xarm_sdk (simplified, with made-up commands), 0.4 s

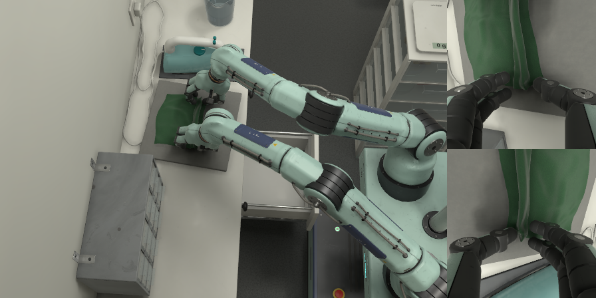R 737 -392 860, 34 -4 -94, 93 -13 34, 18, tips 0 -18 174, 15 22 177, -15 23 178. L 749 -218 868, 33 -21 -92, -93 10 -36, 36, tips 0 31 177, 15 -28 178, -15 -28 178. Camera 573 497 2443, 4 -41 -91, -100 -7 -2
right.set_servo_cartesian([736.9, -391.6, 859.7, 160.2, -0.4, 82.4])
right.set_gripper_position(101)
right.move_thumb(0.0, -18.2, 173.7)
right.move_index(15.2, 22.4, 177.5)
right.move_middle(-15.2, 22.5, 177.5)
left.set_servo_cartesian([748.8, -218.2, 868.1, -158.6, -9.6, -99.6])
left.set_gripper_position(202)
left.move_thumb(0.0, 30.9, 177.3)
left.move_index(15.2, -27.7, 177.9)
left.move_middle(-15.2, -27.9, 177.9)

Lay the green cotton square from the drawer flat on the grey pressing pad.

right.set_servo_cartesian([715.7, -392.1, 861.1, 160.4, -0.3, 82.5])
right.set_gripper_position(251)
right.move_thumb(0.0, -40.6, 177.4)
right.move_index(15.2, 27.4, 178.5)
right.move_middle(-15.2, 27.5, 178.5)
left.set_servo_cartesian([748.8, -219.3, 864.8, -158.5, -9.6, -99.6])
left.set_gripper_position(214)
left.move_thumb(0.0, 32.8, 177.3)
left.move_index(15.2, -27.4, 177.9)
left.move_middle(-15.2, -27.9, 177.7)
